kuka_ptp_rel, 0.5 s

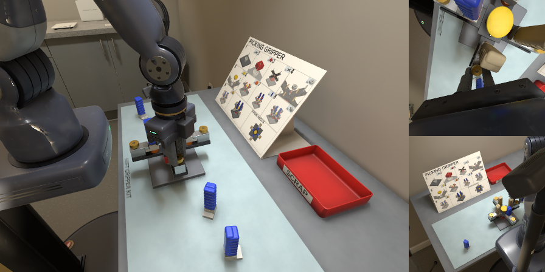R joints 21 31 120 1 29 28, 337 -106 127, 0 0 -100, 76 65 0, 24. Torso joints 538. Base. Camera 293 -478 466, 23 76 -61, 95 -31 -3

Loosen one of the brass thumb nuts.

PTP_REL {A1 -0.11, A2 -0.05, A3 0.03, A4 -0.15, A5 -0.04, A6 -58.49}
GRIP(0.1)
